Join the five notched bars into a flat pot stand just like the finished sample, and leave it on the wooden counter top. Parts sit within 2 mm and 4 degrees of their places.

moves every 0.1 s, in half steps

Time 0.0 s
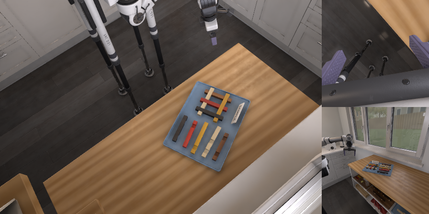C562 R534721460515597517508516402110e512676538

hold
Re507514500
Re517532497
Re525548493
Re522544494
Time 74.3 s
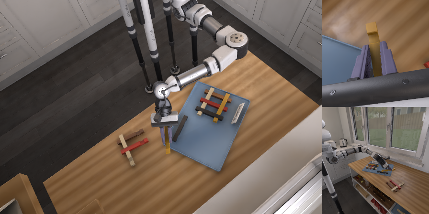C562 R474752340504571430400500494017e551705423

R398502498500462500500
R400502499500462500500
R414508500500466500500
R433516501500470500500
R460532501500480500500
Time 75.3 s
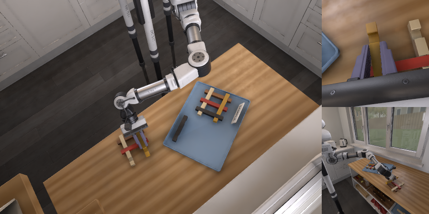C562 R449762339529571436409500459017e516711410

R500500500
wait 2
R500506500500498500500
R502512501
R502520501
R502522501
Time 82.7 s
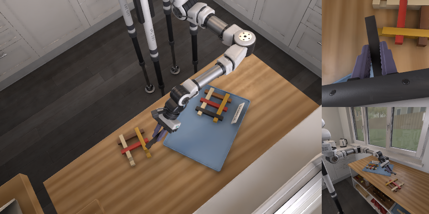C562 R461751343447571454434500575017e563711431

R404504441500532500500
R408504443500532500500
R415508451500530500500
R430516460500524500500
R457534474498516499500
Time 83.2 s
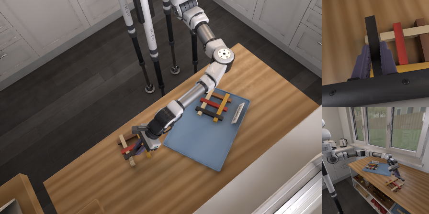C562 R440754331437571469455499589017e540717417

R481546486497508500500
R495544496499504502500
R500530500
hold
R502504501
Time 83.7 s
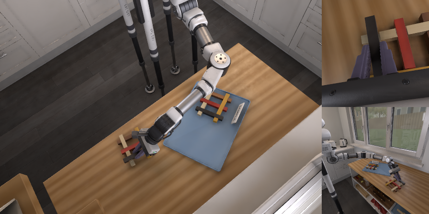C562 R439761330436571470457500590017e537723416

hold
R500500500
hold
R500504500500502500500
R500512500
R501518498500502500500
R503522500500502500500
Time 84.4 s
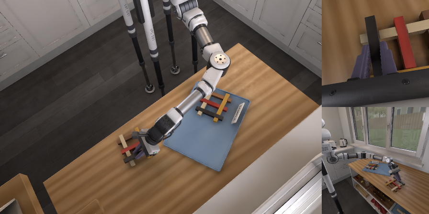C562 R439763330436571471458500591017e536724416

R502522501
R500522500
R500518500
R500514500
R500508500
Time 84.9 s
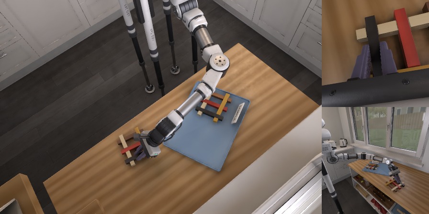C562 R439768330435571471459500591017e536727416

R500504500
hold
hold
R500504500500500500521
hold
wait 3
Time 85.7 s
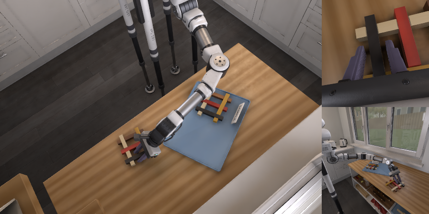C562 R439769330435571471459500591038e536727416

hold
R500486500
R500462500
R503434502
R509414504
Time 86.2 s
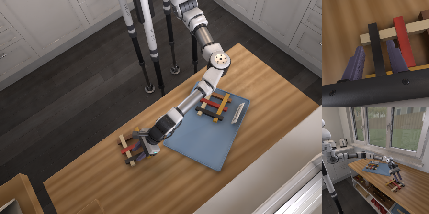C562 R440760330435570471459500591038e537724416

R523412509
R536422516
R545440520
R540454519
R531466512
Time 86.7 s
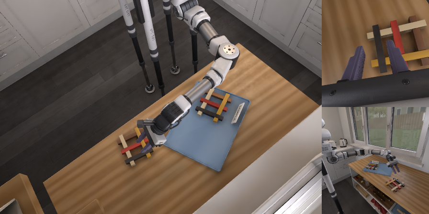C562 R449743334435570471459500591038e545715419

R520480507
R511490505
hold
R502498501
hold
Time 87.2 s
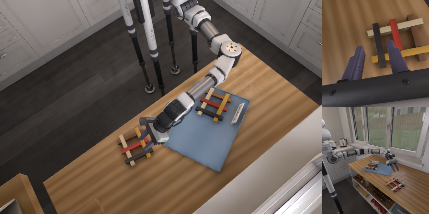C562 R451741335435571471459500591038e547714420

hold
hold
hold
hold
hold
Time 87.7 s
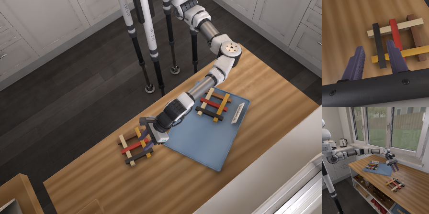C562 R451741335435571471459500591038e547714420

done
